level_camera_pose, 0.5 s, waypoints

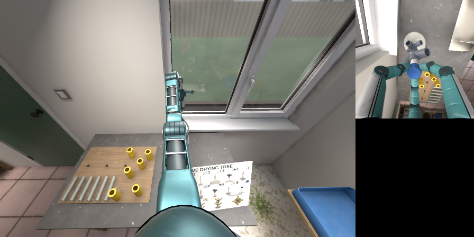R -1 481 605, 0 100 0, -36 0 -93, 25, tips 0 -21 152, 17 10 152, -19 11 151. Base. Head 8 43. Camera 877, 0 68 73, 100 0 0
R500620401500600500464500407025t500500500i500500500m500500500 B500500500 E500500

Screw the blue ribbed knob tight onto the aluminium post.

R500620401500600500444500417011t500511496i486492493m514492493
